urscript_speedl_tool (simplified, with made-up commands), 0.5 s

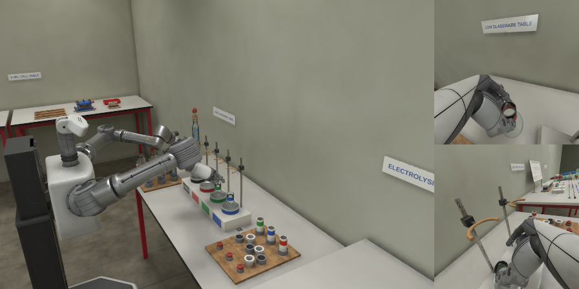R -17 737 1497, 48 71 51, 73 0 -68, 40, tips 12 12 134, 16 89 135, 7 48 75, -11 45 68. L -184 767 1886, 47 86 -18, -37 1 -93, 28, tips 15 -27 134, 26 -72 135, 6 -71 135, -11 -47 60. Base. Camera 924, -1 35 94, 100 2 0

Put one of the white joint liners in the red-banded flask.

right: speedl(in_tool([-0.099, 0.169, -0.081, -0.18, -0.05, 0.19]), a=5)
right: rq_move(151)
right: set_thumb([0.002, 0.004, 0.000])
right: set_index([0.000, 0.000, 0.000])
right: set_middle([0.000, -0.002, 0.004])
right: set_ring([0.000, 0.000, 0.002])
left: speedl(in_tool([0.050, 0.232, -0.038, 0.19, 0.00, -0.31]), a=5)
left: rq_move(224)
left: set_thumb([0.000, 0.000, 0.000])
left: set_index([0.000, 0.000, 0.000])
left: set_middle([0.000, 0.000, 0.000])
left: set_ring([0.000, 0.000, 0.000])
set_base([0.000, 0.000, 0.000])
